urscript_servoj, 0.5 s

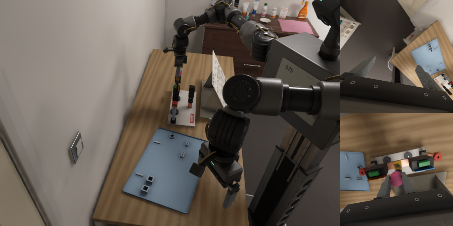R joints 78 104 -101 92 -67 2 -70, 207 -715 1054, 0 0 -100, -53 -85 -1, 28. L joints 126 9 -127 72 -74 43 147, 608 176 1339, 0 0 -100, 0 -100 0, 110. Torso joints 936. Base. Camera 929 482 1952, -37 -65 -66, -89 46 5
servoj([1.3654, 1.8237, -1.7666, 1.6120, -1.1732, 0.0395, -1.2222]) # right
rq_move(189) # right
servoj([2.2050, 0.1622, -2.2190, 1.2501, -1.2859, 0.7536, 2.5587]) # left
rq_move(0) # left
set_torso([0.936])
set_base([0.000, 0.000, 0.0000])

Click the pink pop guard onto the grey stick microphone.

servoj([1.3531, 1.8157, -1.8014, 1.5841, -1.1268, 0.0470, -1.2402]) # right
rq_move(214) # right
